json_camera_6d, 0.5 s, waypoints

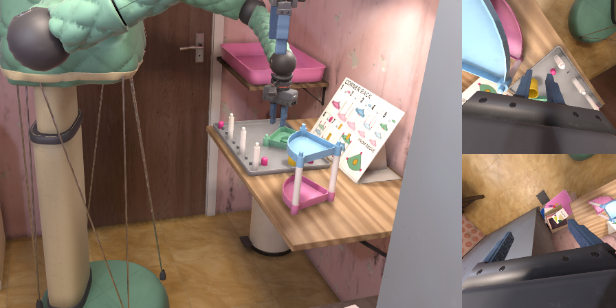R 91 -222 1080, -5 91 42, -3 -42 91, 110. L 161 -111 1901, -5 90 43, -79 -29 53, 28. Base. Camera 1712, 5 -91 -42
{"right": {"position": [0.091, -0.222, 1.080], "rotation": [-0.998, -0.034, -0.053, -0.034, -0.423, 0.905], "gripper": 0.110}, "left": {"position": [0.161, -0.111, 1.901], "rotation": [-0.605, 0.316, -0.731, -0.795, -0.293, 0.532], "gripper": 0.028}, "base": [0.000, 0.000, 0.000]}

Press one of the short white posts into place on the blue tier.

{"right": {"position": [0.091, -0.221, 1.080], "rotation": [-0.998, -0.035, -0.054, -0.034, -0.423, 0.906], "gripper": 0.110}, "left": {"position": [0.095, -0.063, 1.981], "rotation": [-0.670, 0.285, -0.685, -0.740, -0.321, 0.591], "gripper": 0.044}, "base": [0.000, 0.000, 0.001]}
